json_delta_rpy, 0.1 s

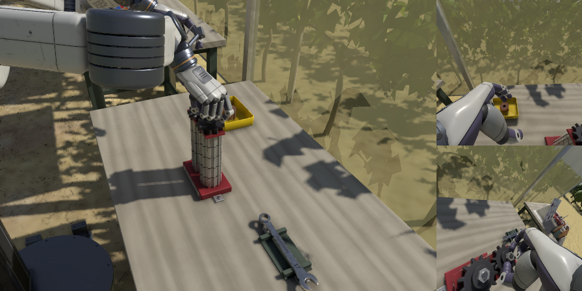R 540 -229 218, 0 0 -100, 58 -82 0, 14, tips 17 26 106, 18 67 108, 6 43 67, -10 41 59, -22 41 53. L 577 41 292, 15 -55 -82, -96 -26 0, 69, tips 15 -5 124, 24 -89 126, 6 -89 125, -10 -40 66, -21 -39 59. Base. Camera 274 -877 677, 32 73 -61, 92 -40 1

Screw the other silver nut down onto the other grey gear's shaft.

{"right": {"position": {"x": 0.9, "y": 0.1, "z": 0.0}, "rotation": {"roll": 0.0, "pitch": 0.1, "yaw": 12.1}, "grip": 0.14, "index": {"index_x": -0.7, "index_y": -1.0, "index_z": 0.2}, "middle": {"middle_x": 0.0, "middle_y": 0.1, "middle_z": 1.3}}}
